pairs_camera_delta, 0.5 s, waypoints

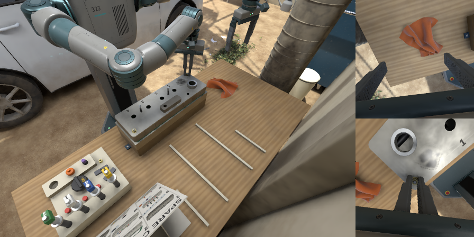R 49 -234 853, -2 61 79, -99 -12 6, 12. L 309 -383 860, -1 61 79, -83 43 -35, 128. Base. Camera 1482, 1 -61 -79

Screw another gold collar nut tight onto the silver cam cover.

R: position x=+0 y=+0 z=+0 rotation rx=+0.2 ry=-9.0 rz=-11.4 grip=+15 | L: position x=+0 y=+0 z=+0 | base forward=+0 left=+0 turn_left=+0.0
